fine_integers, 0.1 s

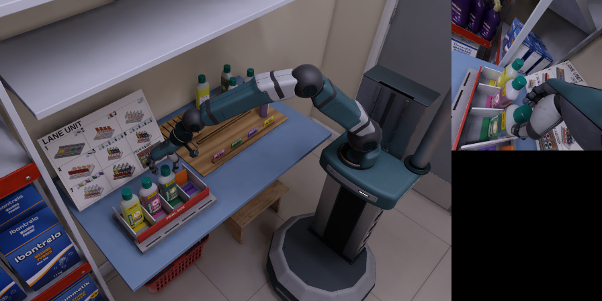R 617 -406 1035, -1 0 -100, 80 -60 -1, 47, tips 15 16 125, 21 78 126, 4 78 126. Base. Camera 1045 350 2022, -47 -50 -72, -73 68 1
61748,-40595,103510,-28065,-14076,141,4722,1549,1578,12481,2139,7776,12564,414,7824,12553,0,0,0

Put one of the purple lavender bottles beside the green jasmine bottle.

61751,-40597,103858,-28044,-14095,106,4697,1547,1594,12482,2133,7765,12565,420,7859,12547,12,0,3
